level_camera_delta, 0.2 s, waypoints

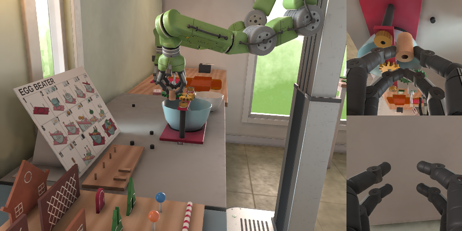R -55 317 1580, 0 100 0, -27 0 -96, 35, tips 18 -26 146, 18 26 147, -18 26 147, -18 -26 147. L 7 243 1082, 6 91 41, -99 0 15, 16, tips 19 16 146, 18 -16 146, -18 -6 146, -18 4 146. Base. Camera 1269, 1 31 95, 100 -3 0

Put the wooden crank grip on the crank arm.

R500500500500500500501t500499500i500500500m500499500r500500500 L492479557499482501486t500478489i500531484m500528482r500471481 B501500500
